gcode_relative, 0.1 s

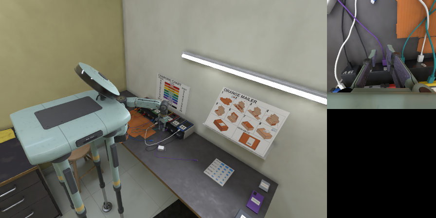R 675 2 835, 1 0 -100, 13 99 0, 24. Base. Camera -204 -777 1808, 63 56 -55, 70 -71 8

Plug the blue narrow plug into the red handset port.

G91 G1 X-22.9 Y-2.5 Z0.1 A0.1 B0.1 C-5.4 S24.1
